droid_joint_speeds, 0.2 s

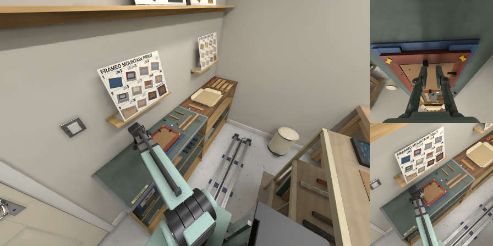R joints 22 85 44 44 -20 -78 -108, 557 -283 70, 0 -36 -93, 100 -1 0, 20. Torso joints 664. Base. Head -56 42. Camera 1 100 841, 41 -62 -67, -83 -55 0

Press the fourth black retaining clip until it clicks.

[0.01, -0.08, 0.005, 0.005, 0.00, 0.07, 0.02, 0.79, 0.000, 0.000, 0.000, 0.00, 0.00, 0.00]
